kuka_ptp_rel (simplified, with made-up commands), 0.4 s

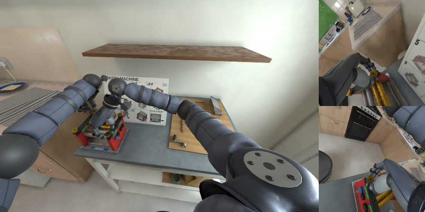R joints 70 26 -58 93 93 -82 -35, 504 -17 143, 0 0 -100, -9 100 0, 18, tips 16 30 124, 24 63 125, 6 64 125, -10 41 58, -21 40 53. L joints 88 -7 -81 39 45 -94 88, 712 23 143, 0 0 -100, -71 -71 0, 18, tips 15 -29 124, 24 -62 126, 6 -63 126, -10 -41 58, -21 -40 53. Torso joints 683. Base. Head -33 39. Camera 122 -48 546, 65 -43 -63, -55 -84 0

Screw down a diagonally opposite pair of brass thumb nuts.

R: PTP_REL {A1 -0.51, A2 3.67, A3 -1.34, A4 9.61, A5 -12.16, A6 5.89, A7 25.52}
R: GRIP(3.8)
R: SET_thumb({thumb_x 0.0, thumb_y 1.1, thumb_z 0.0})
R: SET_ring({ring_x -0.8, ring_y 2.5, ring_z -2.0})
R: SET_little({little_x -0.4, little_y 1.1, little_z -1.0})
L: PTP_REL {A1 0.17, A2 9.76, A3 -2.29, A4 15.42, A5 4.21, A6 8.72, A7 -11.95}
L: GRIP(3.6)
L: SET_thumb({thumb_x -1.0, thumb_y -0.8, thumb_z -0.4})
L: SET_middle({middle_x 0.1, middle_y 1.1, middle_z -0.1})
L: SET_ring({ring_x -0.9, ring_y -0.8, ring_z -1.0})
L: SET_little({little_x -0.4, little_y -1.1, little_z -1.8})
SET_torso({t1 -1.6})
